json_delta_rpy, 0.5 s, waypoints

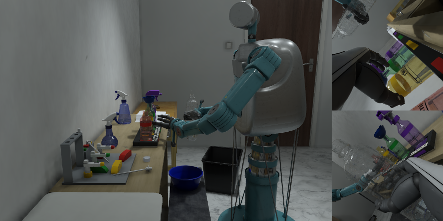R 356 -230 823, -28 96 7, 96 28 -3, 40, tips 14 16 123, 21 75 125, 4 66 128. L 556 -11 855, 94 -32 10, 32 95 0, 77, tips 15 -2 124, 21 -93 126, 4 -93 125. Base. Camera 401 1464 1225, 7 -98 -21, -100 -7 -2

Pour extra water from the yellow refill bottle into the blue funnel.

{"right": {"position": {"x": 0.1, "y": 0.1, "z": -0.2}, "rotation": {"roll": -0.4, "pitch": 0.4, "yaw": 0.0}, "grip": 0.26, "thumb": {"thumb_x": 1.4, "thumb_y": 24.0, "thumb_z": -4.0}, "index": {"index_x": -0.4, "index_y": -7.8, "index_z": -1.0}, "middle": {"middle_x": 0.3, "middle_y": -18.0, "middle_z": -7.2}}, "left": {"position": {"x": 36.2, "y": -12.7, "z": 4.1}, "rotation": {"roll": 0.2, "pitch": -0.5, "yaw": 0.1}, "grip": 0.79, "thumb": {"thumb_x": 0.0, "thumb_y": 1.0, "thumb_z": 0.0}, "index": {"index_x": 0.0, "index_y": 1.0, "index_z": 0.0}, "middle": {"middle_x": 0.0, "middle_y": 1.0, "middle_z": 0.0}}, "base": {"forward": -0.2, "left": -0.3, "turn_left": 0.0}}
